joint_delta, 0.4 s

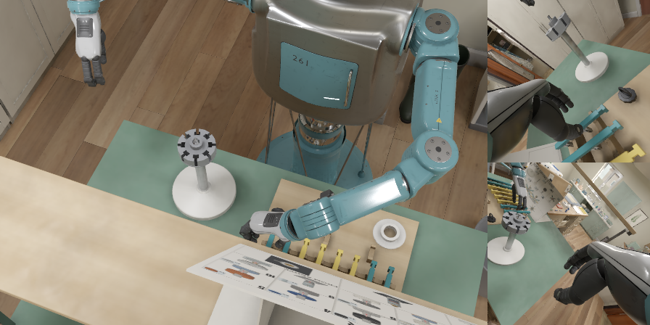R joints 150 85 -108 105 102 -85 3, 426 -420 334, 0 0 -100, 94 34 0, 44, tips 15 17 124, 22 76 125, 4 76 125. L joints 89 19 -77 63 104 -67 -50, 585 41 125, 5 0 -100, -5 100 0, 39, tips 15 -20 124, 21 -74 126, 4 -73 125. Torso joints 299. Base. Camera 1098 232 1400, -46 -21 -86, -38 92 -2

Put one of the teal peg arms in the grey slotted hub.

R499501499500500501500500t500499500i500500500m500500500 L472491489474502520458500t500501500i500499500m500500500
